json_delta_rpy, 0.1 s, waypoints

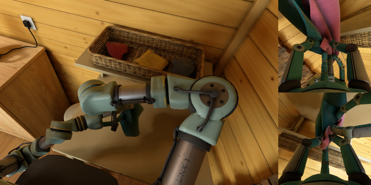R 473 -55 334, 59 -17 -79, 27 96 -1, 4, tips 0 -6 147, 10 6 147, -10 8 147. L 463 -29 272, 71 -69 -10, 70 72 0, 32, tips 0 23 147, 21 -12 147, -22 -12 147. Base. Camera 118 -174 874, 60 13 -79, 29 -95 7

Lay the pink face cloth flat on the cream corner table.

{"right": {"position": {"x": 0.0, "y": 0.7, "z": 0.2}, "rotation": {"roll": 0.1, "pitch": -0.2, "yaw": 0.1}, "grip": 0.35, "thumb": {"thumb_x": 0.0, "thumb_y": 34.3, "thumb_z": -27.1}, "index": {"index_x": -41.9, "index_y": -24.4, "index_z": -43.4}, "middle": {"middle_x": 37.6, "middle_y": -24.9, "middle_z": -39.3}}, "left": {"position": {"x": 0.2, "y": 0.3, "z": -0.2}, "thumb": {"thumb_x": 0.0, "thumb_y": -0.1, "thumb_z": 0.0}, "index": {"index_x": -0.1, "index_y": 0.0, "index_z": 0.0}, "middle": {"middle_x": 0.3, "middle_y": 0.5, "middle_z": 0.5}}, "base": {"forward": 0.2, "left": 0.0, "turn_left": 0.0}}
